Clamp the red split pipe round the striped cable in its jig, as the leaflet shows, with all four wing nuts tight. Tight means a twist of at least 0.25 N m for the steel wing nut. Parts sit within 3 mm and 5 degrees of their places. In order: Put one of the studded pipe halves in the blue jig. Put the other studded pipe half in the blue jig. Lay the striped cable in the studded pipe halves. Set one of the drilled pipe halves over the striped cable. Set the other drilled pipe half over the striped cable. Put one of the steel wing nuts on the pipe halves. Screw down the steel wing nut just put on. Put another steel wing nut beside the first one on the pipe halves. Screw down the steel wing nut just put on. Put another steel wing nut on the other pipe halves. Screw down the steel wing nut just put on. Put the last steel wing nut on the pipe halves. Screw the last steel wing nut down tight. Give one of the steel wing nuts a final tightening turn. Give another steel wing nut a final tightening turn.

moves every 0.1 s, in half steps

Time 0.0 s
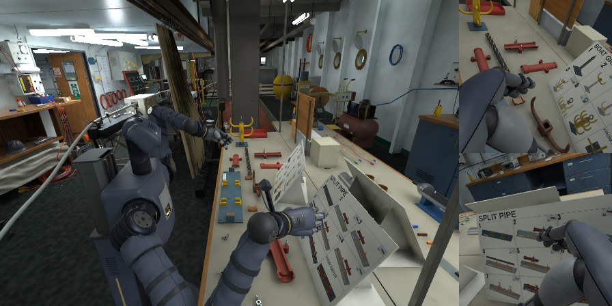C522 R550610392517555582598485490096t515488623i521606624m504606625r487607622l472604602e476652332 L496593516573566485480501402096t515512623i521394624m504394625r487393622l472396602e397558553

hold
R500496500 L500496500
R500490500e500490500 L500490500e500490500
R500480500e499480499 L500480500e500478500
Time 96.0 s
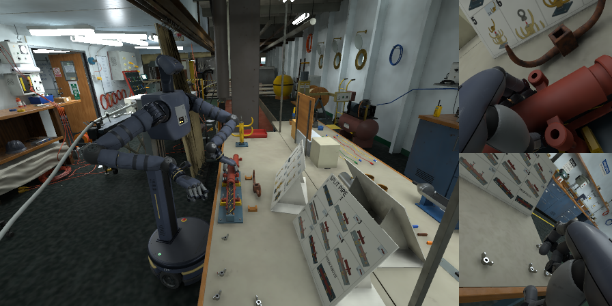C522 R463637451526591468580461455028t516517606i516577607m506544574r490540566l478539560e352583469 L498663559508599493400508501021t514473623i521435625m504441623r488437621l472425609e502591632

L499504501
L499504501
L499506501
L499510501t503478494r500504499l500502500
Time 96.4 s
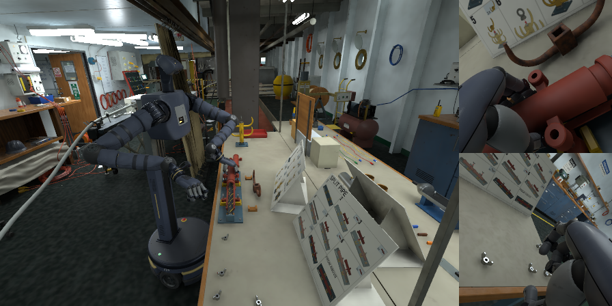C522 R463637451526591468580461455028t516517606i516577607m506544574r490540566l478539560e352583469 L498664559509599493400509501021t513473623i521435625m505440623r488437622l472425609e501592632

L499514501
L500494500
hold
L500496500
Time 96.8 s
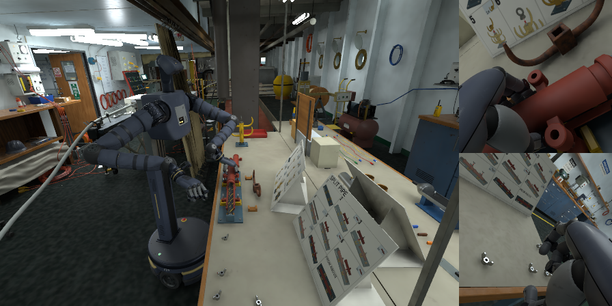C522 R463637451526591468580461455028t516517606i516577607m506544574r490540566l478539560e352584469 L498664559508599493400508502021t514474623i521435625m505441623r488438622l472426609e501592632

hold
hold
hold
L497502500t501484497i499512497r500502500l501501500
L497500500t500495499i500504499m500501500r500501500l500501500
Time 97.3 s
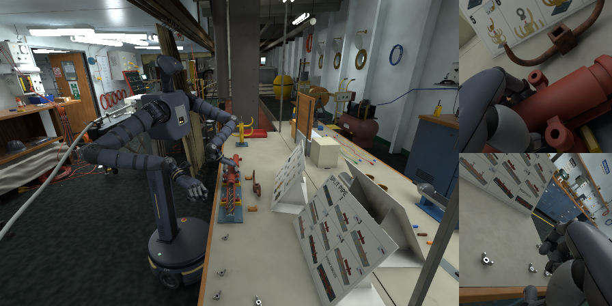C522 R463637451526591468580461455028t516517606i516577607m506544574r490540566l478539560e352583469 L498664559508599493400508501021t514473623i521434625m505440623r488437622l472425609e501592632

Lt500501500i500499500m500499500r500499500l500499500
Lt500502500i500499500m500498500r500498500l500497500
Lt500504500i500498500m500496500r500497500l500496500
Lt500505501i500497500m500494501r500496500l500495500
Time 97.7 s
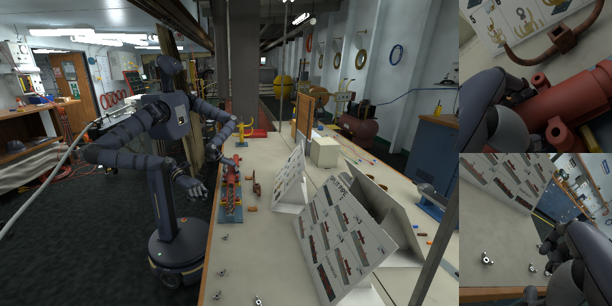C522 R463637451526591468580461455028t516517606i516577607m506544574r490540566l478539560e352583469 L498664559508599493400508501027t514475623i521430626m505437623r487434622l472422609e501592632

Lt501516501i500486499m500485501r500482499l500489500
Lt501524501i500480499m500477501r501480499l500488500
Lt502524500i499481498m500478500r501481499l500493500
Lt501511500i500493500m499485500r500489499
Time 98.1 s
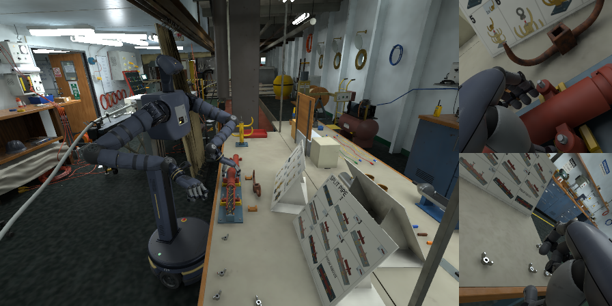C522 R463637451526591468580461455028t516517606i516577607m506544574r490540566l478539560e352583469 L498664559508599493400508501073t515499624i521410625m505413624r488413621l472411609e501592632

Lt500497500i500502500m499497500r499497500
Lt500492501m500503501r499501500
L501504501r500503501
hold
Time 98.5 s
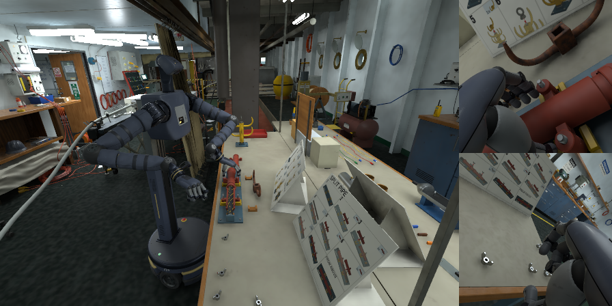C522 R463637451526591468580461455028t516517606i516577607m506544574r490540566l478539560e352583469 L498664559508599493400508501065t515493625i521414625m504414625r487413622l472411609e501592632

Lm500501500
hold
L500496500
L500494500
L500492500
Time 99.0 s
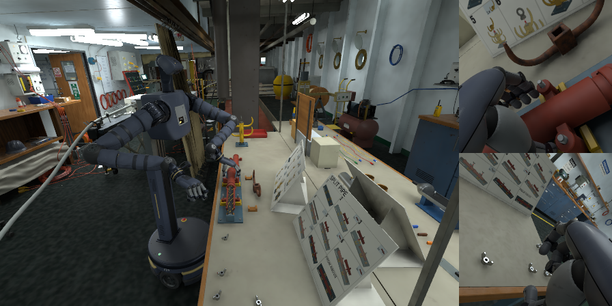C522 R463637451526591468580461455028t516517606i516577607m506544574r490540566l478539560e352583469 L498664559508599493400508501064t515493625i521414625m504414625r488414622l472411609e501592632

L499492501
L499494501
L500496500
hold
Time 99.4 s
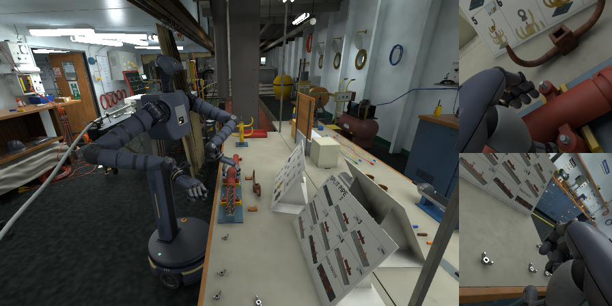C522 R463637451526591468580461455028t516517606i516577607m506544574r490540566l478539560e352583469 L498663559508599493400508501064t515493625i521414625m504414625r488414622l472411609e501592632

L500500500
hold
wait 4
L501486501
L501474501
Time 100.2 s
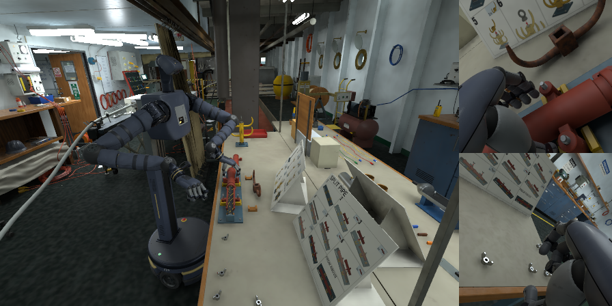C522 R463637451526591468580461455028t516517606i516577607m506544574r490540566l478539560e352583469 L498661559508599493400508501064t515493625i521414625m504414625r488414622l472411609e501591632

L500480500e492520517
Le472558531
Le456576535
Le451576533
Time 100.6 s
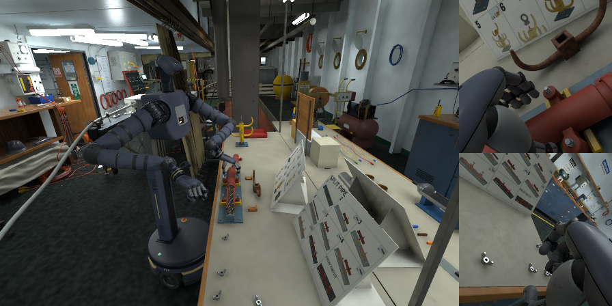C522 R463637451526591468580461455028t516517606i516577607m506544574r490540566l478539560e352583469 L498659559508599493400508501064t515493625i521414625m504414625r488414622l472411609e496601638

Le445574527
Le441570520
Le436566516
Le432562511
